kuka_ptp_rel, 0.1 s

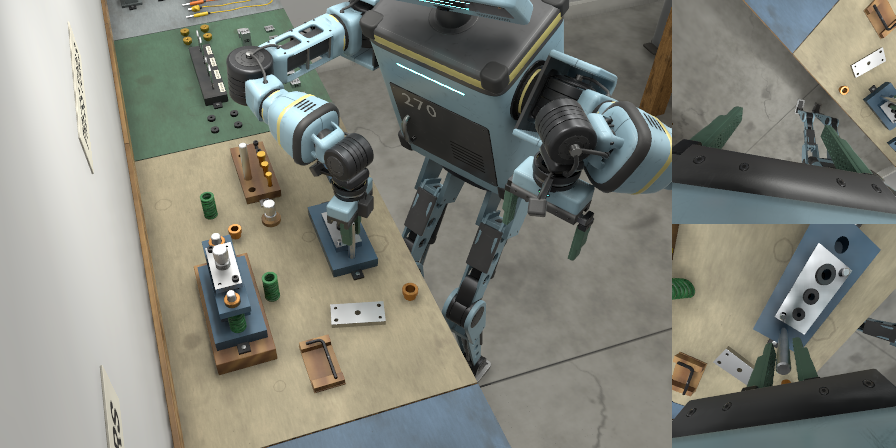R joints 113 11 -95 100 -88 85 -16, 416 18 973, 0 0 -100, -97 -26 0, 25. L joints 145 72 -93 109 112 -115 42, 376 398 1204, 0 0 -100, 0 -100 0, 110. Torso joints 458. Base. Camera 1163 718 2060, -49 -49 -72, -68 74 -4

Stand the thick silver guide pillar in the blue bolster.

R: PTP_REL {A1 1.05, A2 0.06, A3 1.06, A4 -0.05, A5 1.24, A6 1.08, A7 -0.11}
